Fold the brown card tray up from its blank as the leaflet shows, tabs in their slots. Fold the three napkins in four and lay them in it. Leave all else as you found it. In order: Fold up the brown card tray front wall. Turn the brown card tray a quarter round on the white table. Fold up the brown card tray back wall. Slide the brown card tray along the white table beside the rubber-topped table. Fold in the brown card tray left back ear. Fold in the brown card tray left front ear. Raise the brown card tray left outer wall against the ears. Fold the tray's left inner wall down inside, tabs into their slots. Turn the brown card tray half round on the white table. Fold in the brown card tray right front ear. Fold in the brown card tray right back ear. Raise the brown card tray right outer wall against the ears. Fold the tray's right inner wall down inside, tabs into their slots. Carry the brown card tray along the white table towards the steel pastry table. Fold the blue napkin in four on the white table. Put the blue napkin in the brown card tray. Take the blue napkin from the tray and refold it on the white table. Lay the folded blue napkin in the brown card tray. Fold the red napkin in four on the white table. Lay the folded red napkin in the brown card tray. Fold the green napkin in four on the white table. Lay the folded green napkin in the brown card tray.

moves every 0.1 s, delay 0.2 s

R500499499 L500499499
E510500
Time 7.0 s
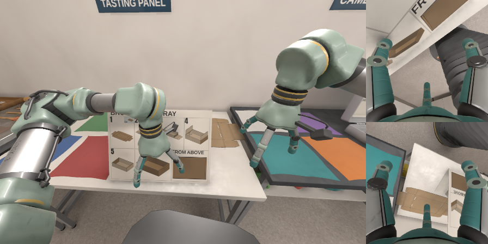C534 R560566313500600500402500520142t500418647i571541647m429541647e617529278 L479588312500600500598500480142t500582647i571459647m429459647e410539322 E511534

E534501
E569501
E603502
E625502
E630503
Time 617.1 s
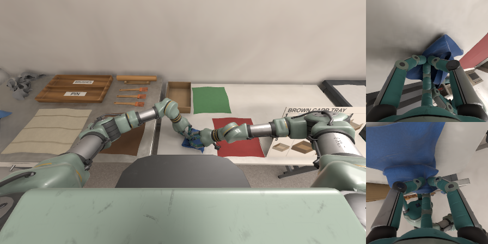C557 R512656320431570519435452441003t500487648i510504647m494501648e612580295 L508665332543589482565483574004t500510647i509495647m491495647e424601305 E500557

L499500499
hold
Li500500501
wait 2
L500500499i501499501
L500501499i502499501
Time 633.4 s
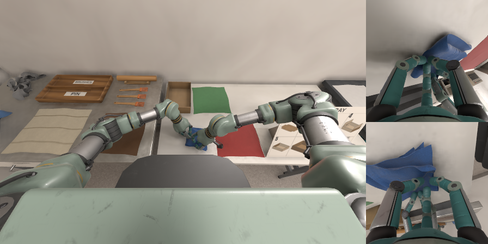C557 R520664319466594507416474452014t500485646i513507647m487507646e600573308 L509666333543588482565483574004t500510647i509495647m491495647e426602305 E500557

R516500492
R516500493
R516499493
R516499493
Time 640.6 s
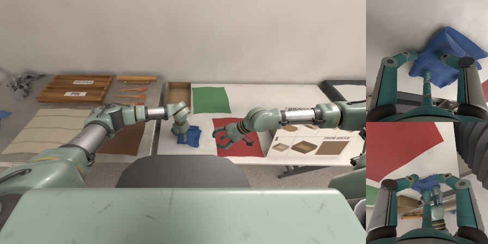C557 R548646316458591507419467452040t500472647i525514647m476514647e627556287 L498667334504600499563498578045t500531647i527485647m473484647e431591313 E500557

Li501499500
hold
L499501499
Lt500501500m499500501
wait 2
Lt500495500i496502500m504503500
hold
Lt500495500
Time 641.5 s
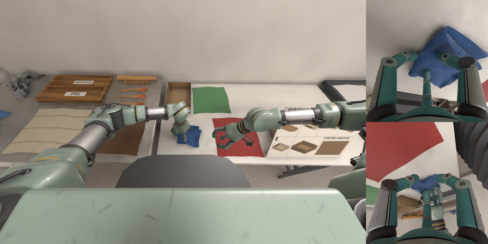C557 R548646316458591507419467452040t500472647i525514647m476514647e627556287 L499667334504600499563498578046t500531647i527484646m474484646e431592313 E500557

Lt500495500i496502500m504502500
L499502498t500495500i496502500m503502500
Lt500495500i496502500m503502500
Lt500495500i496503500m503502500
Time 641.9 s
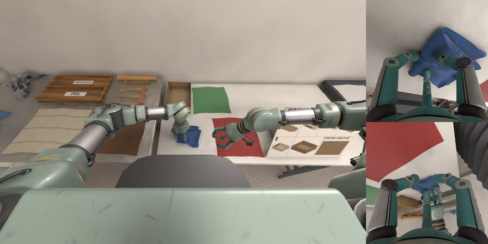C557 R548646316458591507419467452040t500472647i525514647m476514647e627556287 L499667334504600499563498578036t500525647i523486646m477487646e431592313 E500557

Lt500495500i496503500m503502501
L498501498t500495500i496503500m503502501
Lt500495500i496503500m503502500
L498502499t500495500i496503500m504503500
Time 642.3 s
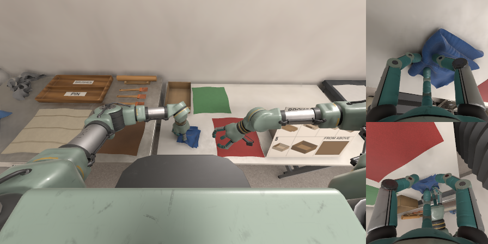C557 R548646316458591507419467452040t500472647i525514647m476514647e627556287 L499667334504600500563498578026t500520647i518489646m480488646e431592313 E500557

Lt500494500i495503500m504502500
Lt500494500i495503500m504502500
Lt500494500i495503500m504502500
L498502498t500494499i494503499m504503500
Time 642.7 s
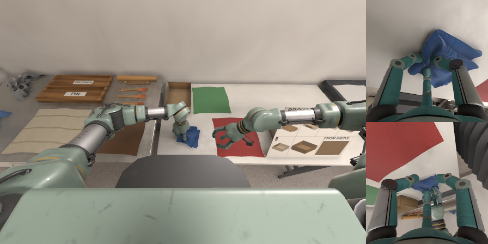C557 R548646316458591507419467452040t500472647i525514647m476514647e627556287 L499667334504600500563498578018t500515647i515491647m484491647e431592313 E500557

Lt500499499i494504499m505503500
L498502498i497502499m505503500
Lm506503499
L499501498t500495498i493503496m505502497
Lt500490496i487507493m511505494
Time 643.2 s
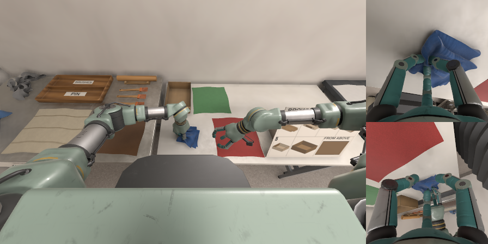C557 R548646316458591507419467452040t500472647i525514647m476514647e627556287 L499667334504600500563498578011t500512647i512494648m487494648e431591313 E500557

Lt500485493i481510489m516508490
Lt500486493i482511489m516509490
L499501498i483510489
hold
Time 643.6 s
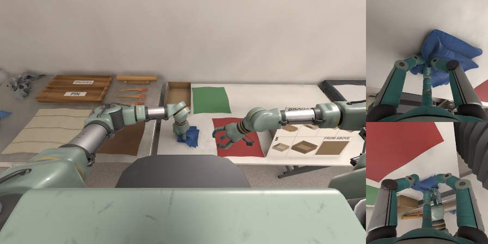C557 R548646316458591507419467452040t500472647i525514647m476514647e627556287 L499667334504600500563498578005t500509646i509494647m490494646e431591313 E500557

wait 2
L500494499500501500500
L500489498500502500500
L501484498500503500500
L501481499501503500500
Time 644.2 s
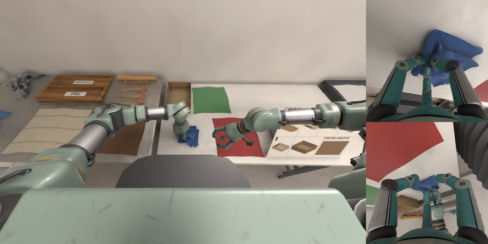C557 R548646316458591507419467452040t500472647i525514647m476514647e627556287 L499667334504600500563498578003t500508646i508494646m491494645e431591313 E500557

L501478501502505500500
L500475504503506499500
L500473506503508499500
L499473506504509499500
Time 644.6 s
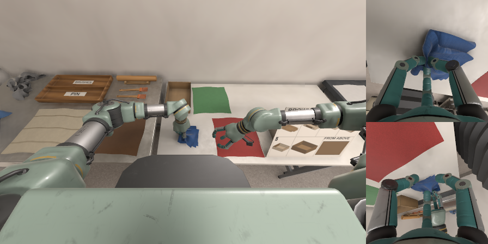C557 R548646316458591507419467452040t500472647i525514647m476514647e627556287 L499661334503600500566497575003t500508646i508494646m491495645e431588315 E500557

L500473506504509499500
L499473506504509499500
L499473507504509499500
L499473507504509499500
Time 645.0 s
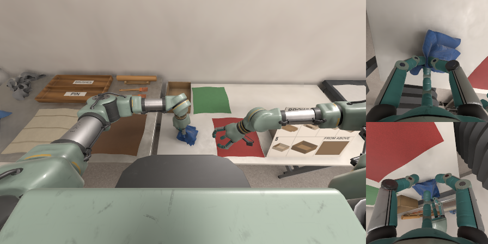C557 R548646316458591507419467452040t500472647i525514647m476514647e627556287 L499653336505600504573494568003t500508646i508494646m491495645e429582317 E500557

L499473506504509499500
L499474506504508499500
L499481504503506500500
hold
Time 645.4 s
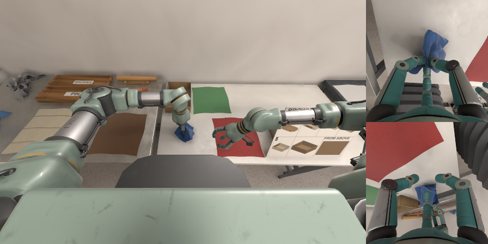C557 R548646316458591507419467452040t500472647i525514647m476514647e627556287 L499646339506600508578490561003t500508646i508494646m491495645e427576319 E500557

hold
hold
hold
hold
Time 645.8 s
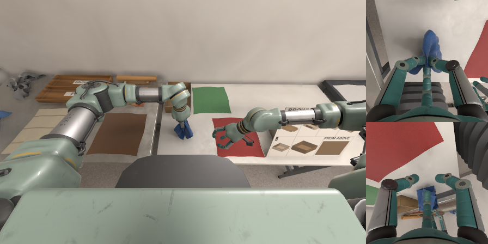C557 R548646316458591507419467452040t500472647i525514647m476514647e627556287 L500640340507599510582489556003t500508646i508494646m491495645e427572320 E500557

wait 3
R499498499
Re500501500 L499498499e500504500
Le500506500
Re501504499 Le500506501
Re501505499 Le500505502
Re502505499 L500497499e500504503
Re502506498 Le500506504
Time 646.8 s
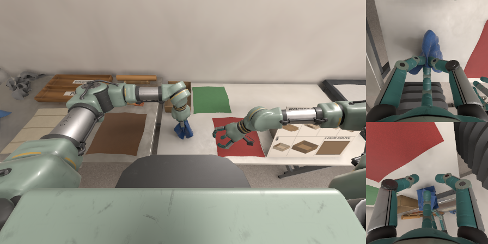C557 R548645316458591507419467452040t500472647i525514647m476514647e627555286 L500639340507599510582489556003t500508646i508494646m491495645e427572320 E500557

Re503508498 Le499507504
Re503509497 Le499508504
R499497499e503510496 Le499508504
Re503510496 Le499509504
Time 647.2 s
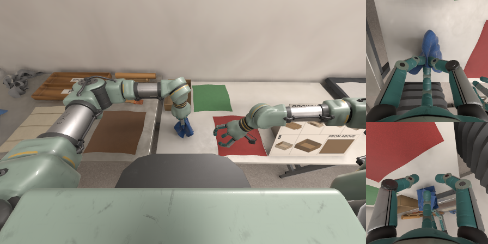C557 R548639316458591507419467452040t500472647i525514647m476514647e628552286 L500633340507599510582488556003t500508646i508494646m491495645e427569321 E500557

Re503511496 Le499510503
Re503511496 Le499509503
Re502511496 Le500509503
Re502512496 Le500509503
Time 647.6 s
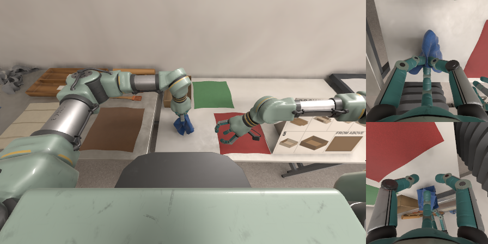C557 R548630316458591507419467452040t500472647i525514647m476514647e630546284 L500624340507599510582488556003t500508646i508494646m491495645e426563323 E500557

Re502514495 Le500510502
Re502514495 Le500510502
Re502514495 Le500510502
Re501514495 Le500510501
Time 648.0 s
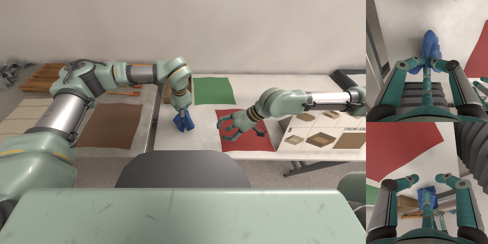C557 R548621316458591507419467452040t500472647i525514647m476514647e631541282 L500615340507599510582488556003t500508646i508494646m491495645e426556324 E500557

Re501514495 Le501510501
Re501513496 Le501509501
R499499498e500511497 L499499499e501508500
Re500510498 Le501507500
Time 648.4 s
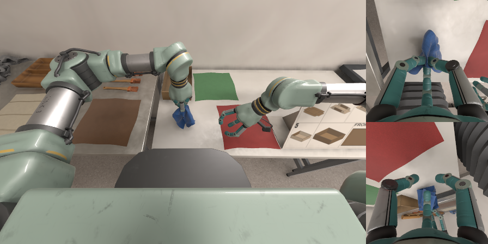C557 R548611316458591507419467452040t500472647i525514647m476514647e631536280 L500605340507599510582488556003t500508646i508494646m491495645e426550324 E500557

Re500509498 Le501506500
Re500508499 Le501506500
Re499507499 L499500499e501505500
R499500499
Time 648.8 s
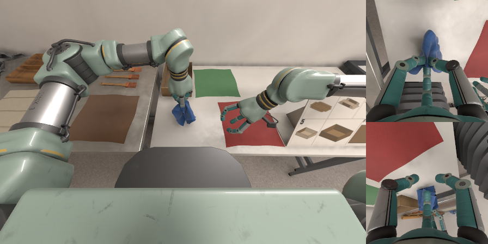C557 R548604316458591507419467452040t500472647i525514647m476514647e632533278 L500598340507599510582489556003t500508646i508494646m491495645e426545324 E500557

hold
hold
hold
hold
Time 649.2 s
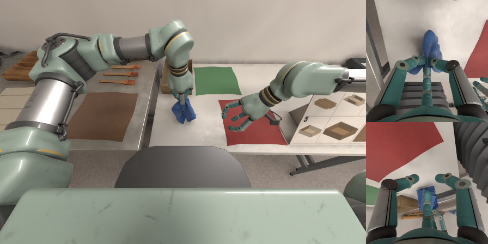C557 R548601316458591507419467452040t500472647i525514647m476514647e632531278 L500595341507599510582489556003t500508646i508494646m491495645e426542324 E500557

hold
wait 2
L497496504502507500500
L495493509504513500500
L493489514505519500500
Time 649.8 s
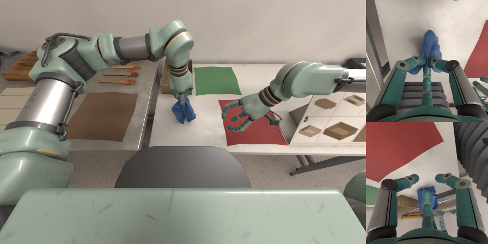C557 R548601316458591507419467452040t500472647i525514647m476514647e632531278 L500595341507599510582489556003t500508646i508494646m491495645e426542324 E500557

L493488515506520500500
L493488516506520501500
L493489515506520501500
L493489515506521501500
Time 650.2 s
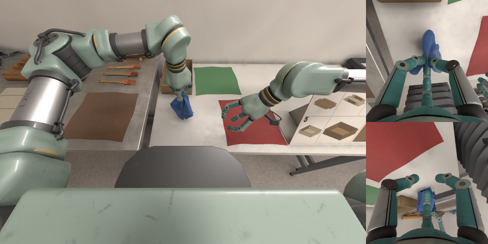C557 R548601316458591507419467452040t500472647i525514647m476514647e632531278 L498592345509599514591487540003t500508646i508494646m491495645e424539324 E500557

L493488515506521501500
L493489516506521501500
L493490517506520501500
L493492519506520501500
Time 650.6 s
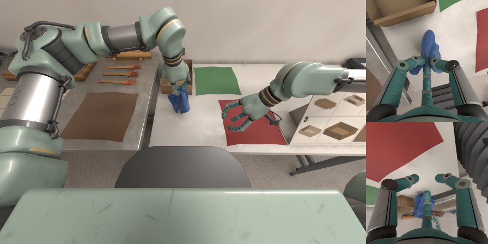C557 R548601316458591507419467452040t500472647i525514647m476514647e632531278 L496589350511598518598486517003t500508646i508494646m491495645e421536323 E500557

L494494520507520502500
L494495521507520503500
L494496522508520504500
L494496523508519504500
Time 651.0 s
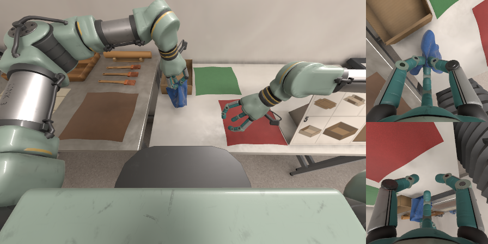C557 R548601316458591507419467452040t500472647i525514647m476514647e632531278 L495586356514597521599487493003t500508646i508494646m491495645e419534322 E500557

L494497523509519504500
L494498523508519504500
L494499524508519504500
L496500524506514503500
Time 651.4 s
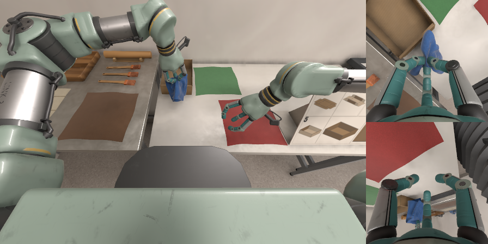C557 R548601316458591507419467452040t500472647i525514647m476514647e632531278 L493585364516595527595493470003t500508646i508494646m491495645e419532321 E500557

L497501525505508502500
L498503526504503501500
L498504527504501500500
L498505527504501500500
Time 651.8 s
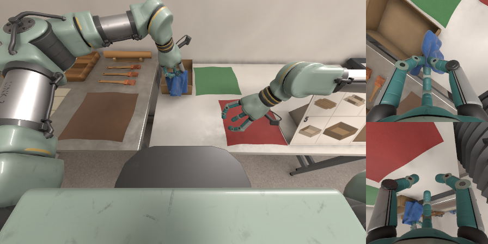C557 R548601316458591507419467452040t500472647i525514647m476514647e632531278 L492585373517594531589499454003t500508646i508494646m491495645e420532322 E500557

L499504526504501500500
L499505526504501500500
L499505526504500500500
L499508526504500500500
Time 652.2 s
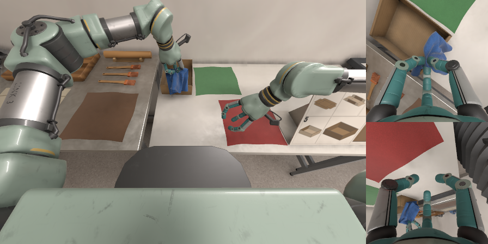C557 R548601316458591507419467452040t500472647i525514647m476514647e632531278 L492587382517592534588501452003t500508646i508494646m491495645e423534323 E500557

L499509526504500500500
L498510525504500500500
L499511525504499500500
L499511525504499500500
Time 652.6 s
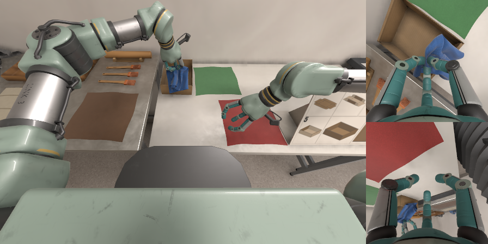C557 R548601316458591507419467452040t500472647i525514647m476514647e632531278 L492590391517591538588503452003t500508646i508494646m491495645e427537324 E500557

L499512525504499500500
L499512524504499500500
L499513523504499500500
L500513523505499500500
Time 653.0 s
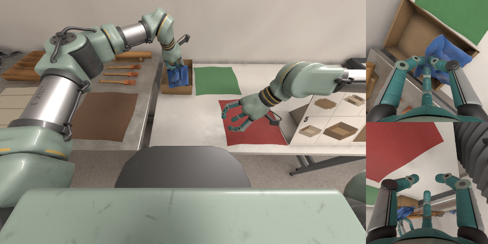C557 R548601316458591507419467452040t500472647i525514647m476514647e632531278 L492594400517589542588505453003t500508646i508494646m491495645e432541325 E500557

L499514522
L499516522504500500500
L499516521504500500500
L500516521504500500500
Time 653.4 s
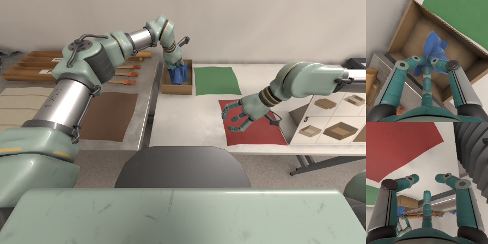C557 R548601316458591507419467452040t500472647i525514647m476514647e632531278 L492599409516587546589507454003t500508646i508494646m491495645e439545326 E500557

L500515520504499500500
L499510513
R499498499
L498500500
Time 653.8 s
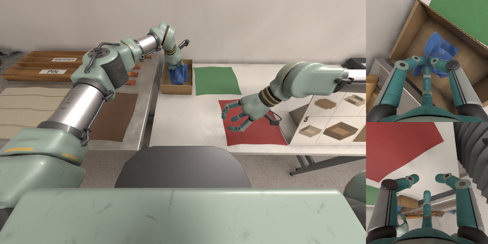C557 R548601316458591507419467452040t500472647i525514647m476514647e632531277 L493605416516586549589509454003t500508646i508494646m491495645e447550326 E500557

R498498499
hold
hold
hold
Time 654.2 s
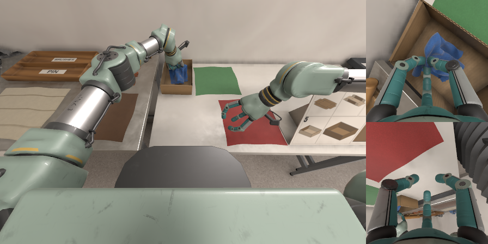C557 R548601316458591507419467452040t500472647i525514647m476514647e632531278 L492606418516585550589509455003t500508646i508494646m491495645e451551326 E500557

L498504500502500499500
L497510502503500499500
L496516504505499499500
L496516505506499499500
L496515505505499498500
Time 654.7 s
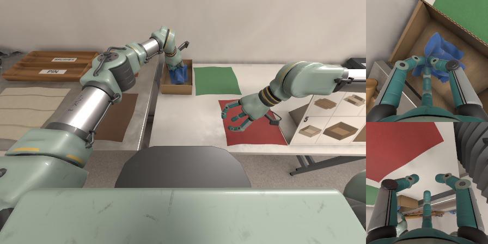C557 R548601316458591507419467452040t500472647i525514647m476514647e632531278 L492608419517584551589510455003t500508646i508494646m491495645e450553326 E500557

L496514504504500498500
L497513504504500498500
L498512503
L498508501503499499500
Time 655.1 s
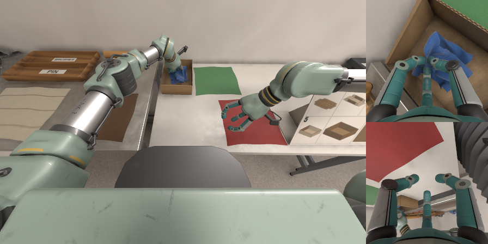C557 R548601316458591507419467452040t500472647i525514647m476514647e632531278 L491613422517581556590510457003t500508646i508494646m491495645e450557325 E500557

L498503499
hold
L498499497500500500500
hold
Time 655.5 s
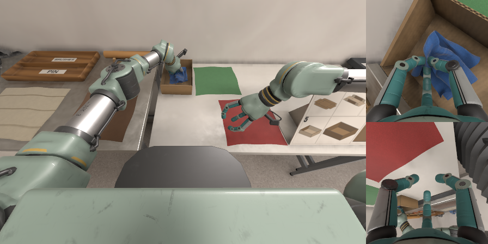C557 R548601316458591507419467452040t500472647i525514647m476514647e632531278 L491617423518579558590511458003t500508646i508494646m491495645e452560325 E500557

hold
hold
hold
hold
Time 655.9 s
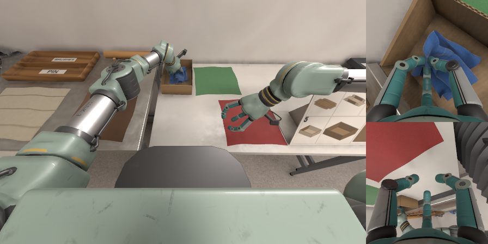C557 R548601316458591507419467452040t500472647i525514647m476514647e632531278 L491617424518579558590511458003t500508646i508494646m491495645e452560325 E500557

hold
L499497495
hold
hold
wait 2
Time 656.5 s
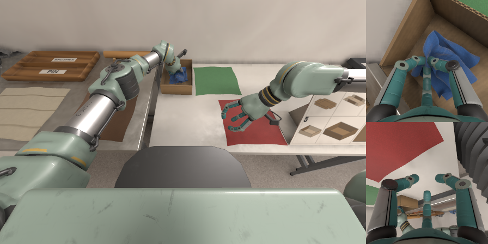C557 R548601316458591507419467452040t500472647i525514647m476514647e632531278 L491617423518579558590511457003t500508646i508494646m491495645e451560325 E500557

Lt500490495i487509491m512507493
Lt500500498i497504496m503502497
Lt500512500i509496499m492495500
Lt500517501i514493501m487492502
Lt500517501i516491502m485491503
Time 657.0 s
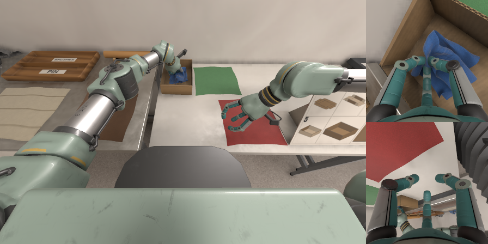C557 R548601316458591507419467452040t500472647i525514647m476514647e632531278 L491617423518579558590511458004t500510646i508494645m491495645e451560325 E500557

Lt500508501i510495502m491495502
Lt500502500i504498500m497498500
hold
Li499500500
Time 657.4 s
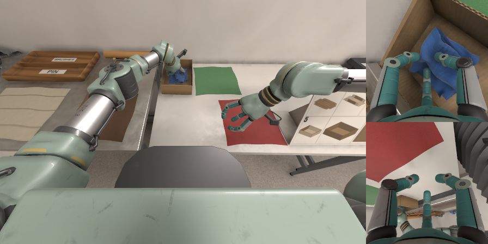C557 R548601316458591507419467452040t500472647i525514647m476514647e632531278 L491617423518579558590511458036t500527647i522487647m478487647e451560325 E500557

hold
L498497497
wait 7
L499497498
hold
L499494497t500502500i502499500m498499500
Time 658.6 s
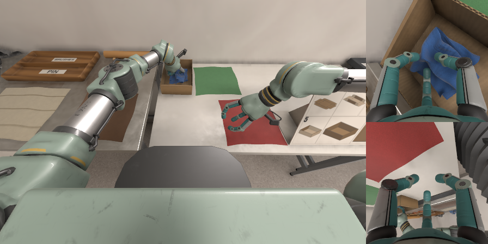C557 R548601316458591507419467452040t500472647i525514647m476514647e632531278 L491617423518579558590511458036t500526647i522487647m478487646e450560325 E500557

L499486495
L498478494
L498473494
L498471491
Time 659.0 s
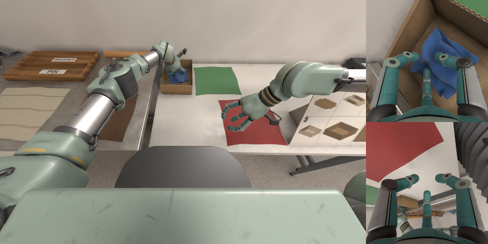C557 R548601316458591507419467452040t500472647i525514647m476514647e632531278 L491616423518579558590511457038t500527647i523486647m477486646e450559325 E500557

L499470485498500500500e484485502
L499467479496501501500e481481501
L499466476494501501500e485480501
L499465475494501502500
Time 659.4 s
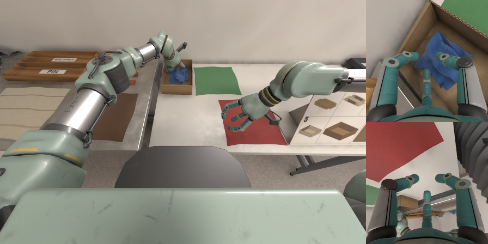C557 R548601316458591507419467452040t500472647i525514647m476514647e632531278 L491607421518579558590511458040t500528647i524486647m476486646e444554326 E500557

L500466475494501502500
L499472478495501502500
L499482485
hold
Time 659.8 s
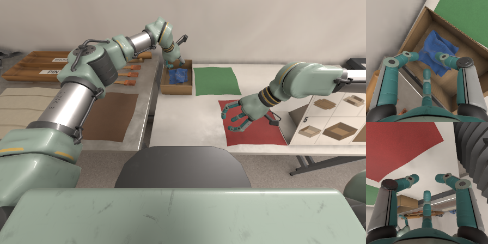C557 R548601316458591507419467452040t500472647i525514647m476514647e632531278 L491597414517583553589510456040t500528647i524486647m476486646e438547326 E500557

L499497497499500500500
hold
hold
L499506500t500496500i497502500m502502500
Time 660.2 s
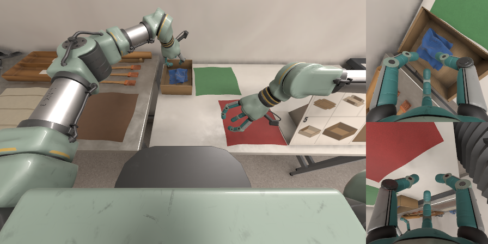C557 R548601316458591507419467452040t500472647i525514647m476514647e632531278 L491592410516585550589509455040t500528647i524486647m476486646e436543326 E500557

L498514502500500501500t500488500i489507500m510506500
L497522504t500488500
L497524505500500502500t500498500i498502499m502501500
L498524504t500495498i493504497m506504498
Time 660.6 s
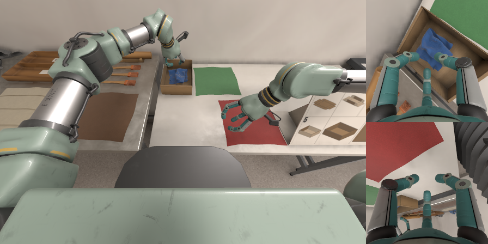C557 R548601316458591507419467452040t500472647i525514647m476514647e632531278 L491594410516585550589509455033t500524647i521488647m478488647e437544326 E500557

L498523504500500502500t500497500i498501500m503502500
L498522503t500495498i495503498m505503498
L498521503500500502500t500493497i491505496m509505496
L500520501t500500501i500500501m501500501
